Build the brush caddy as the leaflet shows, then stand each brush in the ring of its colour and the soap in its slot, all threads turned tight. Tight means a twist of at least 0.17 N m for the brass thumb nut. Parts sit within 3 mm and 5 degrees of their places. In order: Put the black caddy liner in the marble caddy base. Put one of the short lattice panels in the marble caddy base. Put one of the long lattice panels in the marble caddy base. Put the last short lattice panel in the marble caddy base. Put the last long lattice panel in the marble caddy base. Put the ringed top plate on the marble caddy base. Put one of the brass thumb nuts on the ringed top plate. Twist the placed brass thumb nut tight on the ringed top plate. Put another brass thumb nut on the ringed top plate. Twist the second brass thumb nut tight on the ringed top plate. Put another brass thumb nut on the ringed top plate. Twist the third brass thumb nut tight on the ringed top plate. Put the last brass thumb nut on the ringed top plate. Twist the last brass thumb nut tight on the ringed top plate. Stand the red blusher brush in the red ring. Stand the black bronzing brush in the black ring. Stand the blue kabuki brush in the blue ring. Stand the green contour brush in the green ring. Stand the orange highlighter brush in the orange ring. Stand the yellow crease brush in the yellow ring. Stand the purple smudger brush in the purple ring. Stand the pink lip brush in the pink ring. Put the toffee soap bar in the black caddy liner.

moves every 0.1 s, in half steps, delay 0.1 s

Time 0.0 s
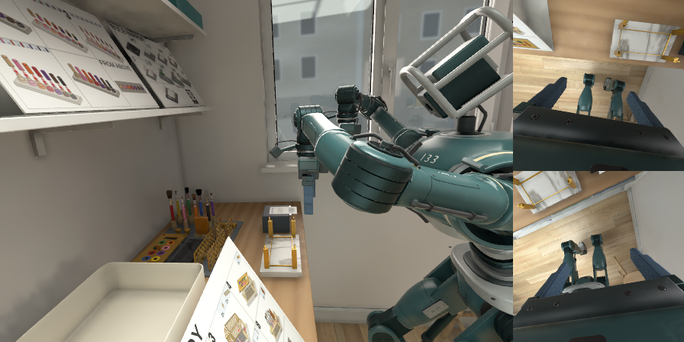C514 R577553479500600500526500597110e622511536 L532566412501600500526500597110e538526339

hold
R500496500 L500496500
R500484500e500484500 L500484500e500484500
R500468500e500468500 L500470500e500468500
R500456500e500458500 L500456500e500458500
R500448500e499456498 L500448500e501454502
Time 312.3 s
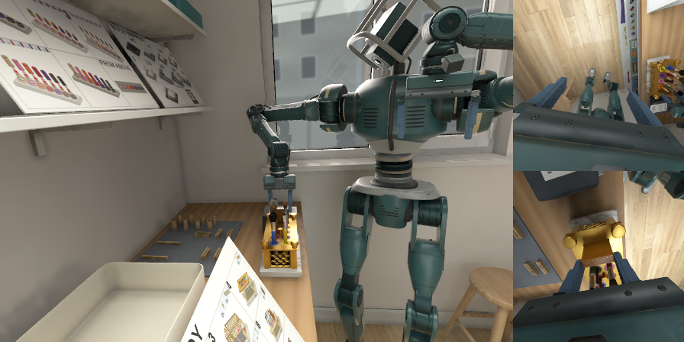C514 R516598472497599483599501488054e501513547 L595524393500600501416500555110e666485377

R500532500e490500482
R500522500
R498510500
R500504502
hold
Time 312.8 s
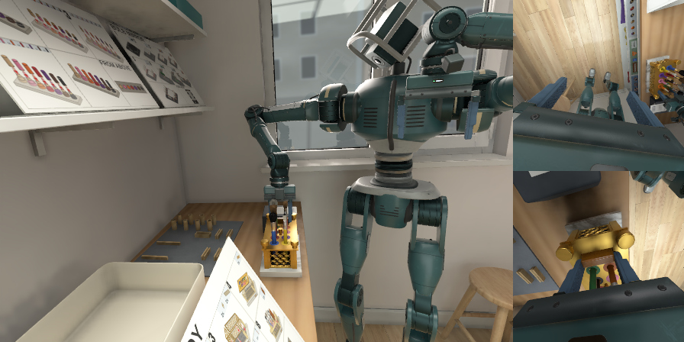C514 R516604473497599483599501487054e500513544 L595524393500600501416500555110e666484377

hold
R500500500500500500510
hold
hold
hold
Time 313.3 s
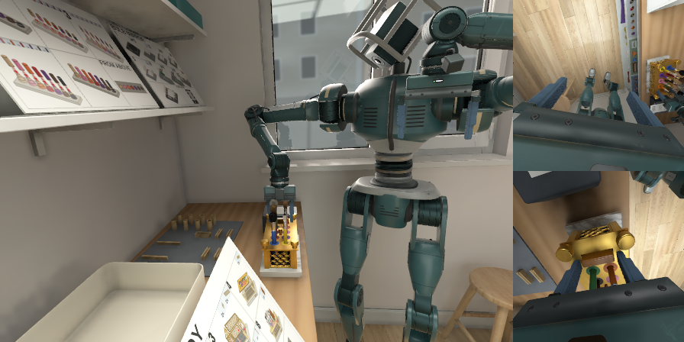C514 R516604473497599483599501487064e500513544 L595524393500600501416500555110e666484377

R500496500
R500480500
R500460500
R500434500
R502414498
R506400494
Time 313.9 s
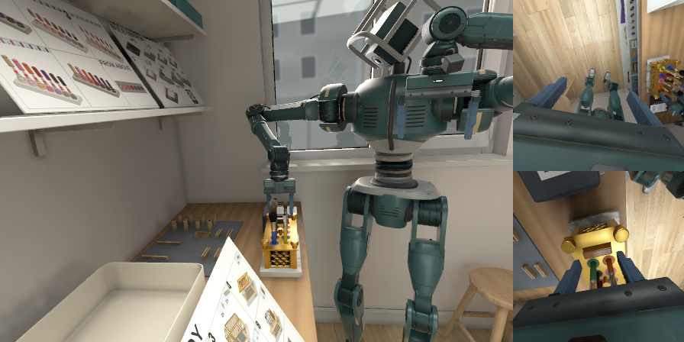C514 R516593473497599483599501487064e503511550 L595524393500600501416500555110e666484377

R512398486502500500500
R532412464504500500500
R552438442508500500500
R566476426510500498500e453486370
R572508418510500498500e461486350
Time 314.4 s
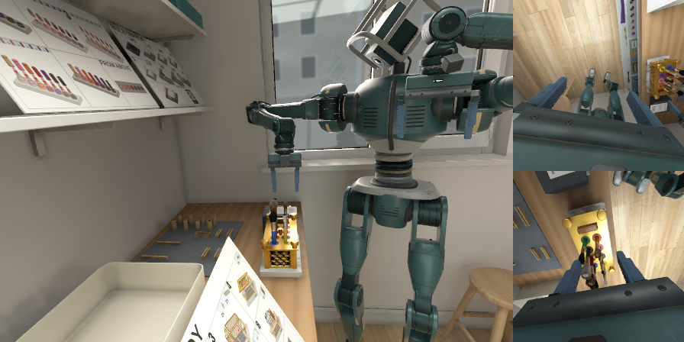C514 R524572463497599486599501487064e497508535 L595524394500600500416500555110e666484377

R574526418508500498500
R574530420508500500500
R572528420508500500500
R572528420508500498500
R572528422508498498500e533512372
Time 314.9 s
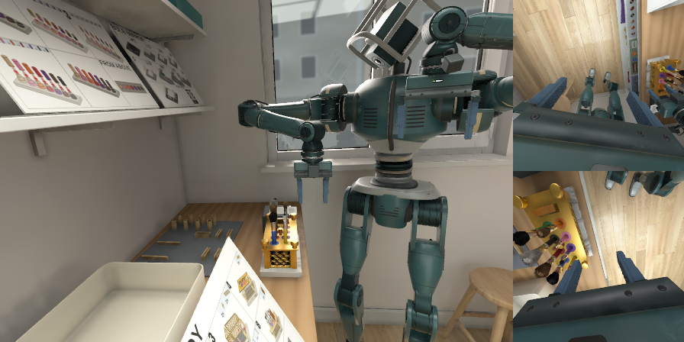C514 R543578441498600495599501487064e496509495 L595524393500600500416500555110e666484377

R566526428506498498500e539512390
R552520444504500498500e536512420
R536514462502500500500e528510446
R516508482500500500500
R504502494
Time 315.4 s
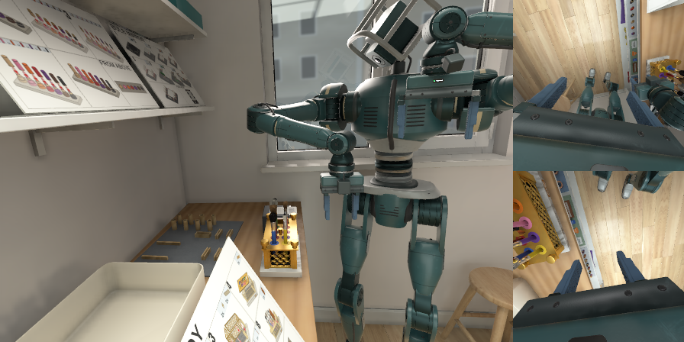C514 R556584426500600500599500488064e504512475 L595525393500600501416500555110e666484377

hold
hold
hold
hold
R500500500
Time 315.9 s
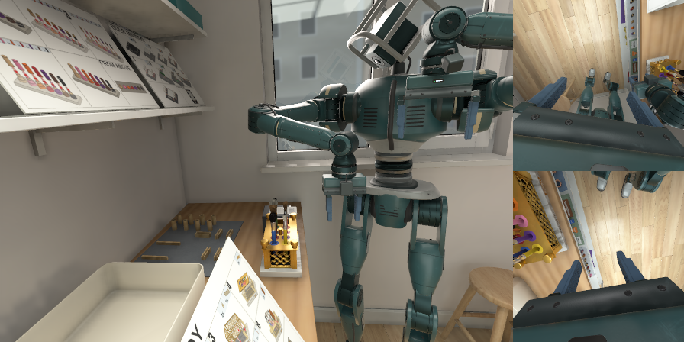C514 R556584426500600499599500488064e504512476 L595524393500600501416500555110e666484377

hold
hold
hold
hold
hold
